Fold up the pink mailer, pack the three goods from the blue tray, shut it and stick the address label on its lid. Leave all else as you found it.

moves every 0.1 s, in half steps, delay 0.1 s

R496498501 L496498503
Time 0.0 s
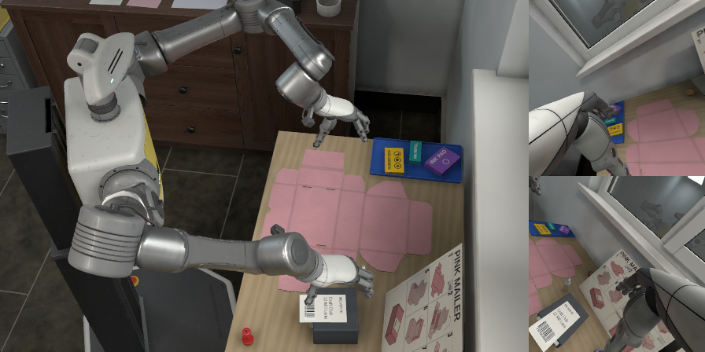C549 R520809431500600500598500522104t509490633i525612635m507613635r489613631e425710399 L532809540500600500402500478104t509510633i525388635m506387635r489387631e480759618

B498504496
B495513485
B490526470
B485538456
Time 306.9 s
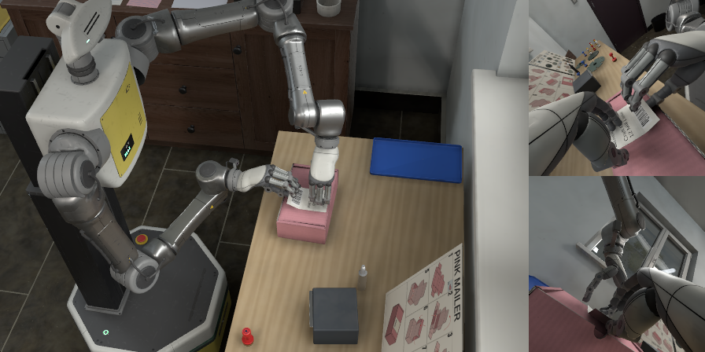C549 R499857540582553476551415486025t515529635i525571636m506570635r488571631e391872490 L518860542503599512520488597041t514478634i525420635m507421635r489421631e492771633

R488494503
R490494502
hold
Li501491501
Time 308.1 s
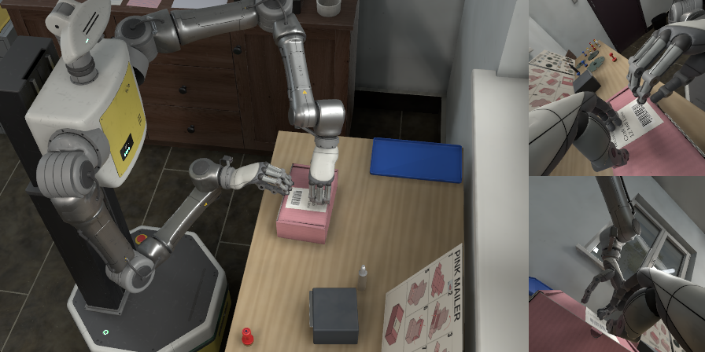C549 R493855542582553477551415486024t515531634i525571636m506570635r488571631e387873491 L518860542503599512520488597041t514478634i525419635m506421635r489421631e492771633

R470496505e487506499 Li501494501
R480496504
R492498502
Li501495501
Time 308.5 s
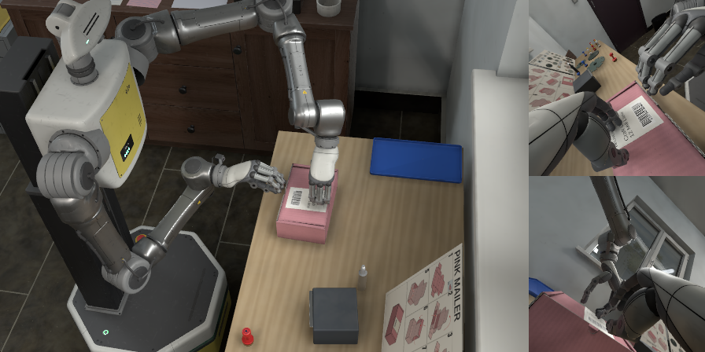C549 R489854543582553477551415486024t515531634i525571636m506570635r488571631e385874491 L518860542503599512520488597041t514478634i525419635m506421635r489421631e492771633

R500500498
Li501495502m500497502
hold
Li500495501
R502500500 Li500495501m501496501
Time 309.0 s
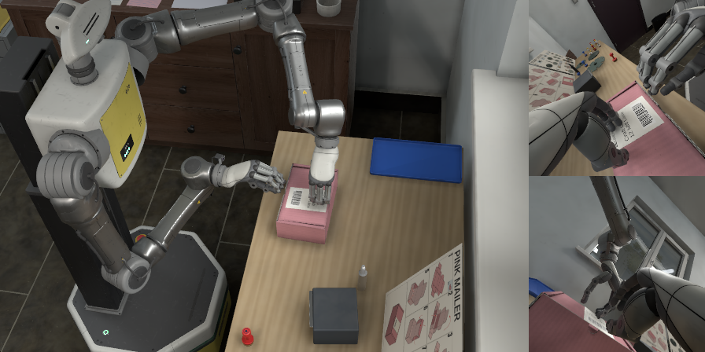C549 R489854543582553477551415486024t515531634i525571636m506570635r488571631e385874491 L518859542503599511519488597041t514478634i525420636m506421636r489421631e492771633

hold
hold
R500500498 Li500496500
Lm500496500
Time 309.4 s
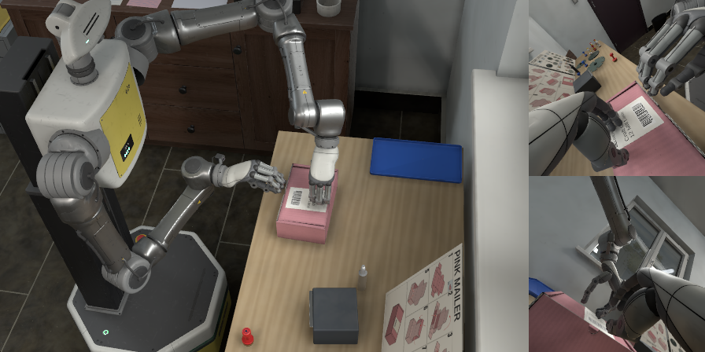C549 R489854543582553476551415486024t515531634i525571636m506570635r488571631e385874491 L518859542503599511520488597041t514478634i525420636m507421636r489421631e492771633

R489496488t499497500i500503500m500504500r500504500 L497510505
R468486468t499493500i500507500m500507500r500507500 L495492507
R456476448t498490500i500509500m500510500r500510500 L488482509
R457468434500498500500t498489500i500511500m500511500r500511500 L467480509i500501500m500500501
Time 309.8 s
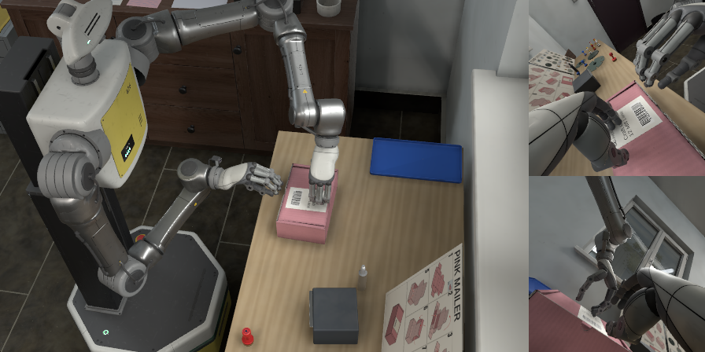C549 R484852537581553477551415486036t514524634i525577636m507577635r488578631e380874486 L517858543502599513519487597045t514478634i525417636m507417636r489421631e492770634

R467462425t499492500i500508500m500509500r500509500e471492435 L459490509i500504499m500503499
R478460419t499495500i500505500e481488433 L469508507m500503499
R487462415e484486436 L486518503
R489462414e482486436 L494524501i500501500m500501500
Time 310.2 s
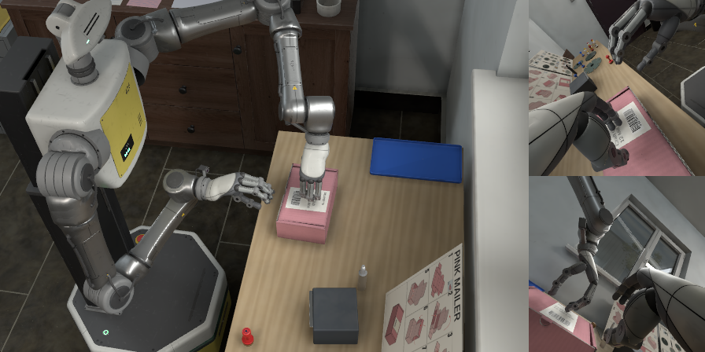C549 R479844521582553478552415486053t513516634i525585636m507586635r488586631e374872472 L512859545503599514519486597041t514478634i525420635m507420635r489421631e491769637

R487460415e484482436 L496518501
R488460417500502498500e483478434 L496512501
R491468432e486480446 L497502503m500499501
R496484464e494490473 L495486503i500498501m500498501
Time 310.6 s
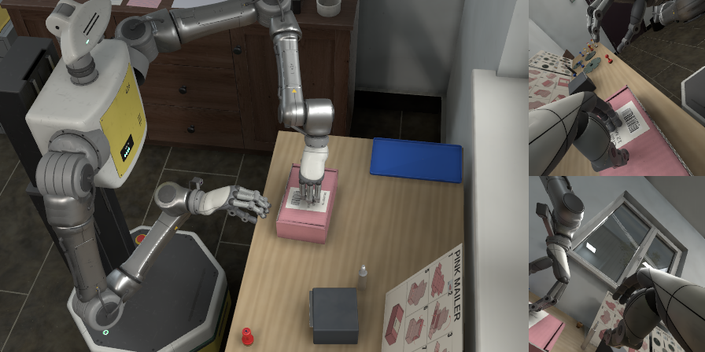C549 R477837504582553478551415486053t513516634i525585636m507586635r488586631e371868459 L511860544503599513519487597040t514478634i525422635m506422635r489421631e491769637

R498494490 L481476506
L459480511
L450496513e495486513
L459510509i500501500
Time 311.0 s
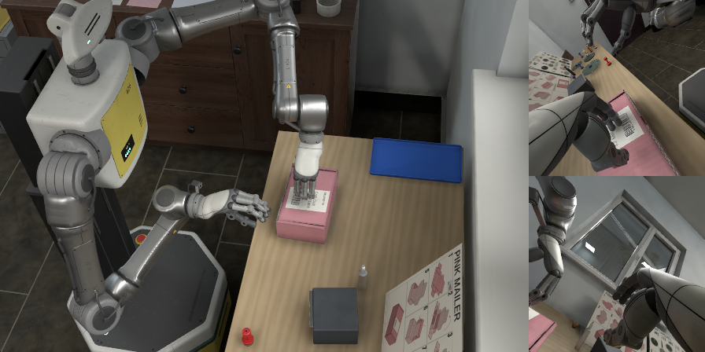C549 R477836503582553477551415486053t513516634i525585636m507586635r488586631e370868458 L506857546503599514519486597041t514478634i525420636m506420635r489421631e490767639

L479518505
L490524502
L496520501
Li500499500
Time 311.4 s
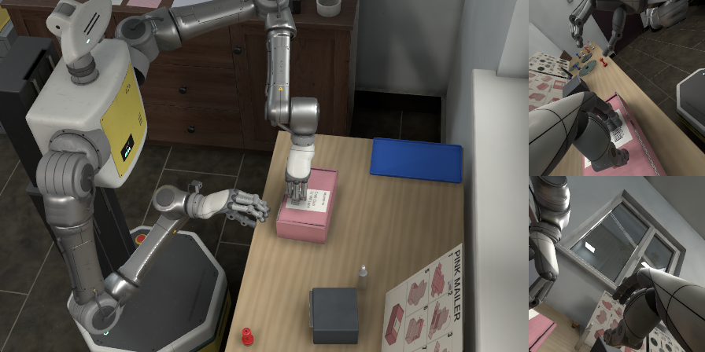C549 R477836503582553477551415486053t513516634i525585636m507586635r488586631e370867458 L502860546503599513520487597039t514478634i525423635m506422635r489421631e490767640

L498504502
L498486500500500500500i501497500
L496478493494500501500
L493482479486500503500
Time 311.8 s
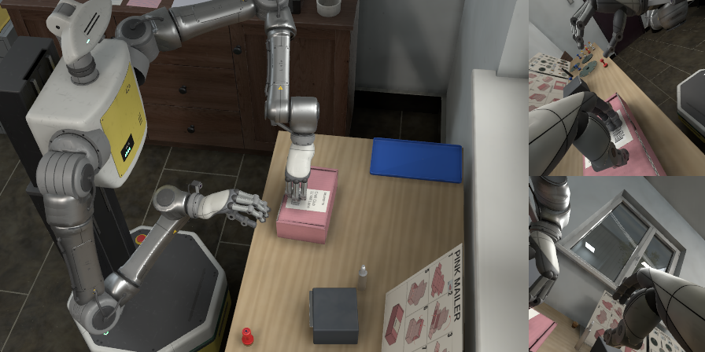C549 R477836503582553477551415486053t513516634i525585636m507586635r488586631e370868458 L502858546503599511519489597041t514478634i525420635m506420635r489421631e490767641

L490498472484500503500i500501500
L491512477486500503500i500501500
L495520485
L497524495496500501500
